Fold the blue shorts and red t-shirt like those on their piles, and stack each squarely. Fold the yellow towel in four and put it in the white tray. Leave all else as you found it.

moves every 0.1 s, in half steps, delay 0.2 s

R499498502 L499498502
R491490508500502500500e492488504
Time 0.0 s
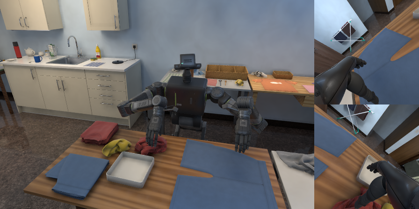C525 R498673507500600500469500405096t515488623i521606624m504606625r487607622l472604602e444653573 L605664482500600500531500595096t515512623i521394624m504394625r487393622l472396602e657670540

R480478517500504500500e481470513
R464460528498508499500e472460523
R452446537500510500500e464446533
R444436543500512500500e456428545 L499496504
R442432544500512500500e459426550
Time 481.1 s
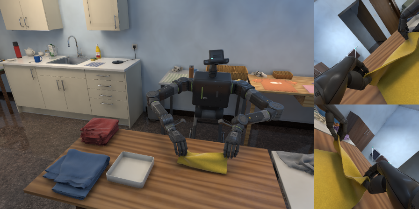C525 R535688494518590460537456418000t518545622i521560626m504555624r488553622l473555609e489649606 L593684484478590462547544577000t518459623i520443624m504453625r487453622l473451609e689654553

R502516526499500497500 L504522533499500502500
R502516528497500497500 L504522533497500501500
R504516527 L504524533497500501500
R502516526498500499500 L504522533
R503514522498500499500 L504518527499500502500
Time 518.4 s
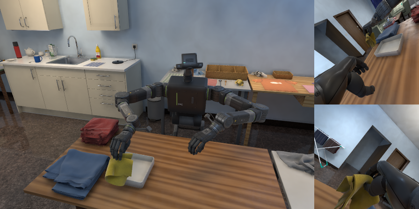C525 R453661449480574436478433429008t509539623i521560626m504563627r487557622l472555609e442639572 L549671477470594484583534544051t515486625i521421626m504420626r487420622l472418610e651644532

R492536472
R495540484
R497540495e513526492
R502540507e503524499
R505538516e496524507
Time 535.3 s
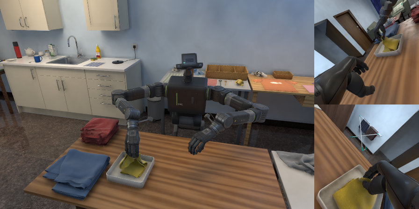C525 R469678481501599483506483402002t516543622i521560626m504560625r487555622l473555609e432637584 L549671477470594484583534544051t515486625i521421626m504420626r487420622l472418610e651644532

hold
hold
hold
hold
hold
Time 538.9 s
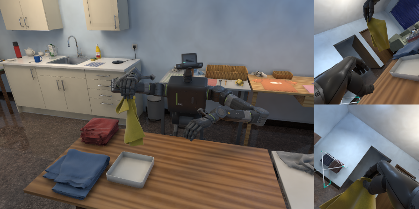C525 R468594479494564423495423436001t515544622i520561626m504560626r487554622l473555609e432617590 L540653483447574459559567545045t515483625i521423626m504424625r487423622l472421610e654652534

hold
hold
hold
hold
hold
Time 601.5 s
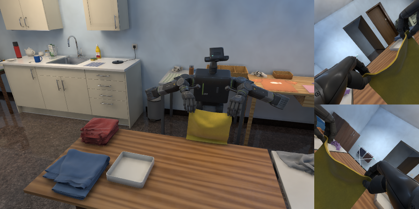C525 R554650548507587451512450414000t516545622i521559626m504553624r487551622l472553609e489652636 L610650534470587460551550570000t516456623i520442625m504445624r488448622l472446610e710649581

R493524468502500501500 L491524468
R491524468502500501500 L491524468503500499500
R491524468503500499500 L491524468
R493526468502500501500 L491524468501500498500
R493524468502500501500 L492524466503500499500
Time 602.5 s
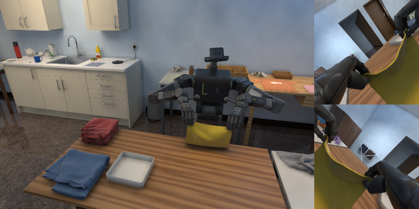C525 R549664530506589456512455411000t516545622i521559626m504553624r487551622l472553609e494657630 L605664516473589464553545572000t516456623i520442625m504445624r488448622l472446610e703654578

R491524462502500501500 L491524463
R491524462502500501500 L489524461503500499500
R491524462504500501500 L491524462
R489522461 L489522461501500498500
R489520461502500501500 L491522462501498498500
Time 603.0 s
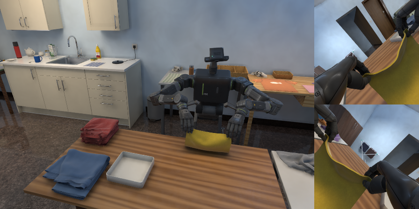C525 R547670520506591458513458410000t516545622i521559626m504553624r487551622l472553609e498658625 L602670506474591467553542573000t516456623i520442625m504445624r488448622l472446610e696656575

R490520459503500499500t502519491 L489520461503498499500
R490520459 L490520459503500499500
R490518459502500501500 L488516458503500499500
R490516459l501499500 L491516457501500498500
R491514457502502501500 L491516457501500498500
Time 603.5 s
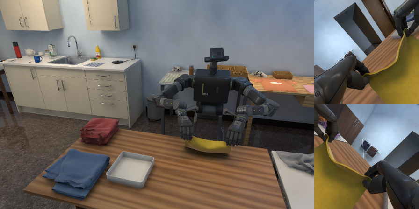C525 R544676509506592460513460409000t516545622i521559626m504553624r487551622l472553609e503659619 L600676495476592469554540574000t516456623i520442625m504445624r488448622l472446610e689656573

R490516459502502501500 L490516459501500498500
R492512466502500501500 L489512467501500498500e463490490
R495508477 L493506477
R497502489 L499500489
hold
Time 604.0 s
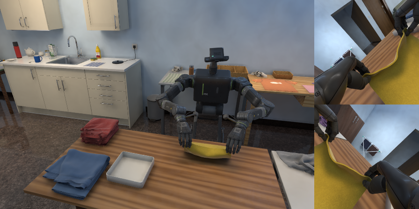C525 R542680500506592462513462408000t516545622i521559626m504553624r487551622l473552609e510658613 L597680486477593470555538575000t516456623i520442625m504445624r488448622l472446610e680655571

L501498503
hold
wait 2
R503498511 L501498511
R504498520 L504498520
R506498533e477502518 L507498532499498502500
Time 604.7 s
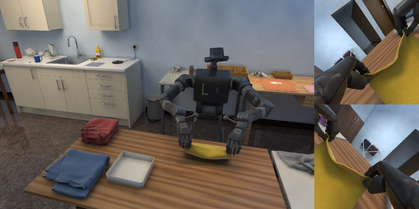C525 R542680499506592462513462409000t516545622i521559626m504553624r487551622l473552609e510658613 L597680486477592469555538575000t516456623i520442625m504445624r488448622l472446610e680655571

R506496540498500499500 L508498540
R509498545496500499500 L511498545497500501500
R509500545 L509498545497500501500
R509504545496500501500 L509504545497500503500
R508504542496498501500 L509506543497500503500
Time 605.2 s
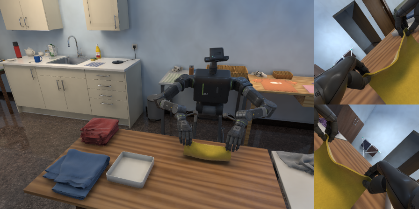C525 R544680509506592460513460409000t516545622i521559626m504553624r487551622l473552609e503660620 L599680495476592468553540574000t516456623i520442625m504445624r488448622l472446610e688658573

R508510542496498499500 L509508543495500503500
R508510540496500499500i499483494 L508508542
R509514543496500499500 L509514543497500501500
R510512541496500499500 L510514541497500503500
R509514538496500499500r500499500 L509514538497500503500e524514516
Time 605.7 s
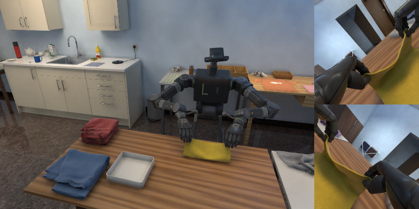C525 R546683519506590457513456411000t516545622i521558626m504553624r487551622l473552609e498665627 L601683505474590465552544573000t516456623i520442625m504445624r488448622l472446610e696663577

R509516537496500499500 L507516536497500503500e522512515
R506518533496500501500 L508518534497500503500
R505520531496500501500 L507522532497500501500
R505522531496500499500 L507520530497500501500
R505522531496500499500 L505520529497500501500
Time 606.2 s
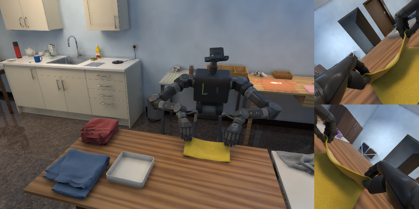C525 R548688527507588453513453413000t517545622i522558626m504553624r487550622l473552609e495670634 L603688514472588462551547572000t516456623i520442625m504445624r488448622l472446610e702667581

R507520530 L505520529497500503500
R506518527496500499500 L505520529
R505516525 L505516525497502501500
R502514520 L505512518
L503506511
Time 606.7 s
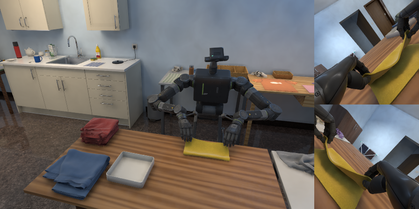C525 R549693534508587451512450414000t517545622i522558626m504553624r487550622l473552609e494675640 L605693520470587460550550571000t516456623i520442625m504445624r488448622l472446610e705672585

R501502504
hold
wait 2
R501500504 L501500504
R501504509 L502504507
R503512516e495502509 L505510512
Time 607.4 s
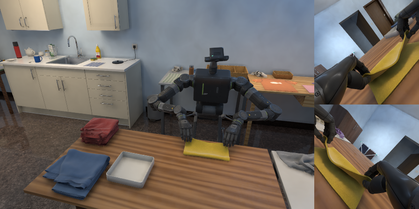C525 R549694535508587451512450414000t517545622i522558626m504553624r487550622l473552609e494676641 L605694522470587460551550570000t516456623i520442625m504445624r488448622l472446610e706673586

R504514520 L505514516
R504516520 L507516519
R502516520 L507516519
R502518520 L505518518
R502518520 L505518518
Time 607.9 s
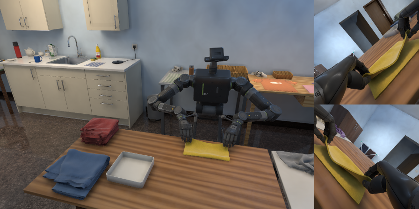C525 R550698539508587451512450414000t517545622i522558626m504553624r487550622l473552609e493677644 L606698525470587460551550571000t516456623i520442625m504445624r488448622l472446610e708675588

R503514516 L504514514
R503510511 L505510510
R502504507 L502504507
hold
hold
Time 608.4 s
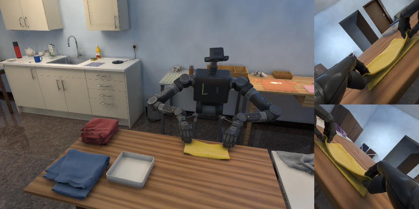C525 R550702542508587451512450414000t517545622i522558626m504553624r487550622l473552609e493679647 L607702528470587460551550570000t516456623i520442625m504445624r488448622l472446610e709677591

hold
R500496500t501517492i499485494r500501500 L500496500t501483492i500514495
R501494498t500507497i499491497m500500499r500504500l499504500 L499494497t500493497i500508497m500501500r500497500l500497500
R501494498t499493501i499500499m500507501r500510500l500506500 L499494497t499506501i501500500m500496501r500492500l500493500
R501494498t498491502m500505501r500507500l500508500 L498494499t498509502i500499500
R500494500t498485502i499505499m500511502r500510500l500510500 L500494500t498515502i500494500m500490501r500491500l500491500
R499494502t499491502i500503500m500504501r500503500l500505500 L502494501t499508501i500497500m500497501r500497500l501496500
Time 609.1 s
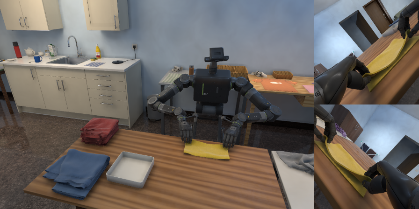C525 R550701542508587451512450414000t516542623i521558626m504556624r487556622l473556609e493679647 L607701527470587460551550570001t516459623i521441625m504443625r488443622l472442610e708677590

R496494505t500491500i500507500m500507500r500507500l500507500 L506494502t500508500i500494500m500494500r500494500l501493500
R494494506t500499500i500502501m500501500r500502500l500503500 L509494505t500501500i500499500m500499500r500498500l500498500
R493494510497500501500t500494500i500507501m500506500r500507500l500508500 L513494506t500506500i500494500m500494500r500493500l500493500
R494494513t500499500i500502500m500502500r500502500l500503500 L512494508t500501500i500498500m500498500r500498500l500498500
R491494514t500493500i500506500m500507500r500507500l500507500 L514494509t500507500i500493500m500493500r500493500l500493500
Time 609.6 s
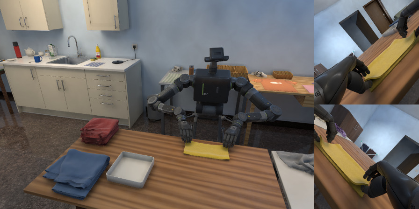C525 R549700542508587451512450414020t515529624i521564626m504564625r487564622l472566609e492678648 L608700527470587460551550570020t515471624i521436625m504436625r488436622l472434610e710676591

R491494516t500499500i500500499m500501500r500501500l500500499 L514494509t500501500i500499500m500499500r500499500l500499499
R491494516t500494500i500506500m500505500r500506500l500505500 L516496509t500507500i500494500m500494500r500494500l500493499
R491494516t500499500i500501500m500501500r500501500l500501500 L515496511t500502500i500499500m500499500r500498500l500498500
R491496514t501493500i500507500m500506500r500507500l500507500 L516496509t500507500i500493500m500493500r500493500l500493500
R491496514t501499500i500501500m500501500r500501500l500501500 L514494509t500501500i500499500m500499500r500499500l500499500
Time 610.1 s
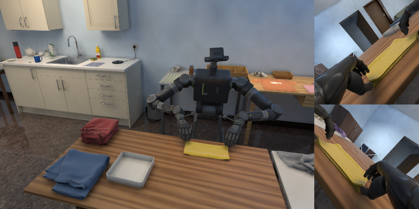C525 R547699545507586450512449415032t514523625i521570625m504570625r487571622l472573609e490677651 L611700529470587460551550570033t515477624i521429625m504429625r488429622l472427609e713675593

R494494511t500494500i500506500m500506500r500506500l500506500 L510492507t501506500i500494500m500494500r500494500l500494500e511488504
R493492508t500499500i500501500m500501500r500501500l500501500 L509492505t501501500i500499500m500499500r500499500l500499500e510488501
R495488509t500493500i500507500m500507500r500507500l500507500 L510488503t500507500i500493500m500493500r500493500l500494500
R495482509t500499500i500501500m500501500r500501500l500501500 L509482505t500501500i500499500m500499500r500499500l500499500
R496468507t500494500i500506500m500506500r500506500l500506500 L507468504t500507500i500494500m500494500r500494500l500494500
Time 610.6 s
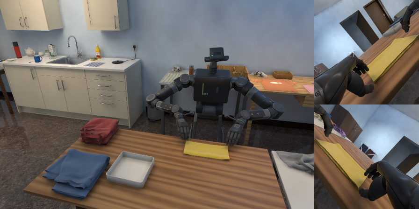C525 R545698548507586450512449415042t515518625i521576626m504576626r487576622l472578609e488676654 L615698531470587460551550570044t515482624i521424626m504424625r488423622l472421609e716673594

R496460505t500499500i500501500m500501500r500501500l500501500 L505460504t500502500i500499500m500499500r500499500l500499500
R497452503t500493500i500507500m500507500r500507500l500506500 L504452501498500499500t500507500i500493500m500493500r500493500l500494500
R499448502t500498500i500501500m500501500r500501500l500501500 L502450501t500501500i500498500m500498500r500499500l500499500
R500454500t500493500i500506500m500506500r500506500l500506500e493474487 L500454500t500506500i500493500m500493500r500493500l500494499
R501464498t500494500i500505500m500505500r500505500 L498464499t500505500
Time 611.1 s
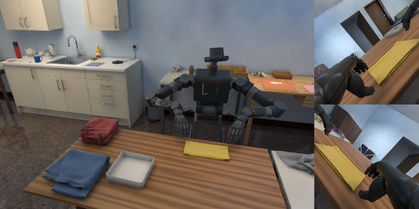C525 R544690549507586450512449415055t515512625i521582626m504582626r487583622l472585610e486671653 L616690531470587460551550570057t515489625i521417626m504417626r488417622l472414609e717668592

R500480500 L498478499
Ri500503500l501502500 Ll501499500
hold
hold
Ll500499500
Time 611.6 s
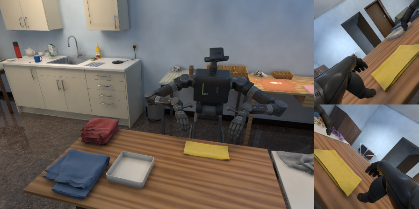C525 R544684549507586450512449415067t515506625i521588626m504588626r487588622l472590609e485668652 L616684531470587460551550570067t515494625i521412626m504412626r488411622l472410609e717667591

R504498499502498501500t500499500i500501500m500502500r500502500l499503499 L500500506499500502500l499500500
R509498492504492501500l499503499 L500502513497500503500
R517500486507482504500t500497500i500503500m500503500r500503500l499504499 L500504521494500505500t500499500m500501500r500501500l500501500
R523500480510474507500i500502500 L499506529492500506500t501493500i500503500m500502500
R530500478512470508500t500496500i500503500m500503500r500503500l500504498 L500510534492500506500t500499500i500499500m500501500r500502500l500501500
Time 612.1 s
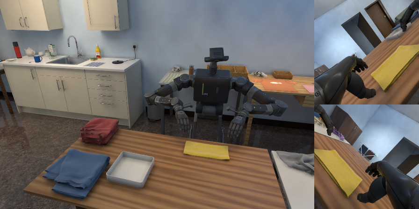C525 R545684548508587452516451414070t515505625i521589626m504589626r487590622l473590609e486667650 L615684532469586459550552569068t515495625i521412626m504412626r488411622l472410609e718668592

R531500476512468508500 L499510535491500508500t500493500i500504500m500503500e512516521
R531502476512468508500t500497500i500504500m500504500r500504500l500503499 L499510535489500507500t500501500i500501500m500501500r500502500
R529502476512468508500 L499510537489500507500t500497500l500501500
R531502476512468508500t500497500i500504500m500504500r500504500l500503499 L497510537490500505500t500502500i500501500m500501500
R531500476510468507500 L497510535492500506500r500501500
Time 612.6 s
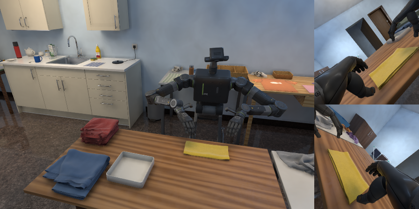C525 R553686542513593464541462417079t515500625i521594626m504594626r487594622l472595607e488660639 L615687540464580452547560565060t515490625i521415626m504414626r488414622l472411609e721673598

R531500476510468507500t500496500i500503500m500503500r500503499l500503499 L497510537491500508500t500499500i500500499r500501500l500501500
R531500476512468508500 L499510535491500508500t500494500i500502500m500501500
R531502476512468508500t500496500i500503500m500503500r501503500l500503499 L497510537489500507500t500499500i500501500r500502500l500502500
R531502476512468508500 L497510535489500507500t500494499i500504500m500503499
R531504476512468508500t500497500i500503500m500504500r500504500l500503498 L497512537489500507500t500502500i500501500m500502500r500502500
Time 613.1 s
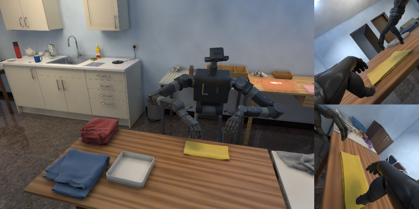C525 R560687536515597479565474429088t515495625i521598626m504598626r487598621l472598606e496657626 L614690548460574446543567560057t515487625i521416625m504415626r488415622l472413609e722679604

R531504476512468508500l500502499 L497512535491500508500l500501500
R532510479510468509500t501498500i500502500m500503500r500503500l500502499e559486445 L495514534491500508500t500502500i500501500m500501500r500502500l500502500
R531516481507468511500 L496516532490500505500i500501500
R533522481507468513500t500498500i500501500m500502500l500501499 L494520532490500505500t500498500r500502500l500502500e497526529
R533532483507470513500 L492524531489500507500t500493500i500504500m500502500e495530528
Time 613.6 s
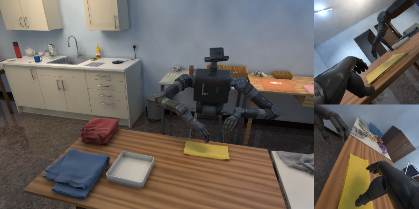C525 R568689530512599492584486448096t515491624i521602626m504602626r487603622l472602604e510655613 L613693556455566440538575554055t515488625i521418625m504418625r488417622l472416609e722687612

R532532485504470514500i500503499r500501500 L491524529489500507500t500499500i500501500m500501500r500502500l500501500e494530532
R528532486504470514500t500499500l500501500 L492520527489500507500t500493499i500504500m500502500
R522526490503476509500 L491514522492500506500t500502500i501500500
R514528496 L493512517i501500500
R504522499 L494508511i500499500
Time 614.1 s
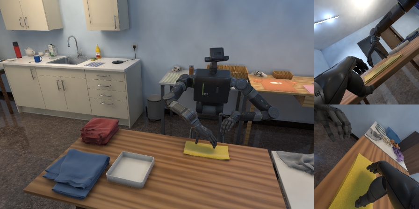C525 R576697526502600499596498472096t515490624i521604625m503604626r488605622l472603603e528654602 L612698563452558434534581547047t515482624i521422625m504420625r488420622l472418609e721694620

R500516500 L495504509
R499508502
hold
hold
hold
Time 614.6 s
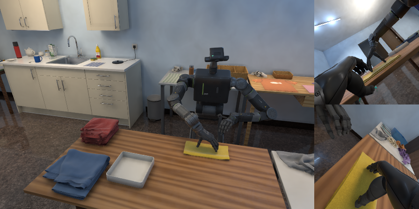C525 R577702525501600500597499475096t515490624i521604625m503604626r488605622l472603603e530655602 L611700565452557434533582546050t515485624i521421625m504420625r488420622l472418609e720695621

hold
hold
R497496501
hold
hold
R497498503
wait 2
R499500502
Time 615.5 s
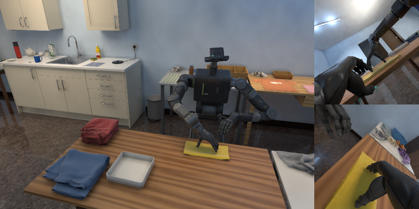C525 R576702525501600500597499474096t515490624i521604625m503604626r488605622l472603603e530655602 L611700565452557434533582547050t515485624i521421625m504420625r488420622l472418609e720695621

hold
R499502502
R499504502
R499506502
R499506502
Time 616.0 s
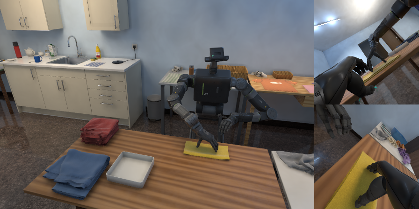C525 R576702525501600500597499474096t515490624i521604625m503604626r488605622l472603603e530656602 L611700565452557434533582547050t515485624i521421625m504420625r488420622l472418609e720695621

R499504502
R499504502
Rm501501499
hold
hold
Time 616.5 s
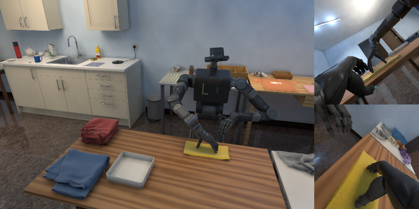C525 R577704525501600500597499474096t515490624i521604625m504604626r488605622l472603603e530656602 L611700565452557434533582547050t515485624i521421625m504420625r488420622l472418609e720695621

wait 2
R499502504499500497500
R499502504499506497500i499500500
R497502501499514497500m500501501
R497502501500518500500
R497502501500520500500
